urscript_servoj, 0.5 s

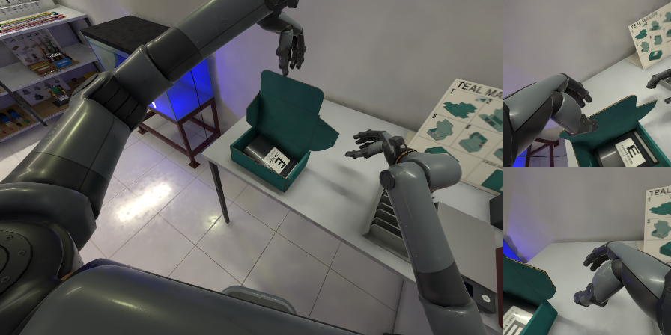R joints 5 29 -9 118 26 -55 65, 611 -201 935, 34 66 -67, 91 -41 6, 57, tips 17 10 124, 27 84 125, 6 84 125, -16 84 121. L joints 75 42 -43 85 74 -76 32, 682 39 1123, -11 -21 -97, -91 42 1, 36, tips 17 -21 123, 26 -73 125, 6 -73 124, -15 -73 121. Torso joints 631. Base. Camera 122 18 1379, 59 14 -79, 23 -97 0
servoj([0.0845, 0.4998, -0.1616, 2.0636, 0.4610, -0.9563, 1.1295]) # right
rq_move(102) # right
set_thumb([0.017, 0.010, 0.124]) # right
set_index([0.027, 0.084, 0.125]) # right
set_middle([0.006, 0.084, 0.125]) # right
set_ring([-0.016, 0.084, 0.121]) # right
servoj([1.3014, 0.7304, -0.7555, 1.4754, 1.2931, -1.3251, 0.5571]) # left
rq_move(159) # left
set_thumb([0.017, -0.021, 0.123]) # left
set_index([0.026, -0.073, 0.125]) # left
set_middle([0.006, -0.073, 0.124]) # left
set_ring([-0.015, -0.073, 0.121]) # left
set_torso([0.631])
set_base([0.000, 0.000, 0.0000])

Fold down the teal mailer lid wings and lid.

servoj([0.0870, 0.4988, -0.1627, 2.0567, 0.4616, -0.9523, 1.1275]) # right
rq_move(101) # right
set_middle([0.006, 0.083, 0.125]) # right
servoj([1.3024, 0.7259, -0.7571, 1.4687, 1.2902, -1.3202, 0.5556]) # left
set_thumb([0.017, -0.020, 0.123]) # left
set_base([0.000, 0.000, -0.0004])
